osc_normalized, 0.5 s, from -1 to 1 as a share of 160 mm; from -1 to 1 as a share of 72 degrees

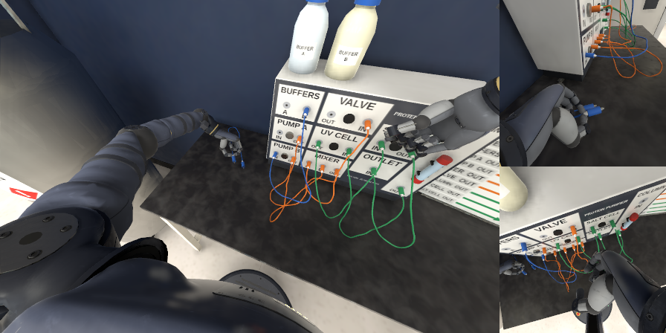R 456 -136 387, -16 71 -69, 64 -45 -62, 21, tips 17 22 106, 17 72 108, 6 44 74, -10 40 66, -21 39 60. L 573 276 46, -42 -34 -85, -56 82 -5, 0, tips 18 -35 106, 19 -52 108, 7 -44 65, -10 -41 59, -21 -41 53. Base. Head 21 52. Camera 121 26 618, 58 22 -78, 36 -93 0

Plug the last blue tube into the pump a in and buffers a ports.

[-0.156, 0.471, -0.497, 0.186, 0.313, -0.485, 0.54, 0.000, 0.000, 0.000, 0.000, 0.000, 0.000, 0.000, 0.000, 0.000, 0.000, 0.000, 0.000, 0.000, 0.000, 0.000, 0.046, -0.157, 0.840, -0.263, -0.113, 0.172, 1.00, 0.000, -0.006, 0.000, 0.004, 0.009, -0.006, 0.000, -0.006, -0.005, -0.006, -0.004, -0.004, -0.002, -0.006, -0.005, 0.000, 0.000, 0.000, 0.000, 0.000]
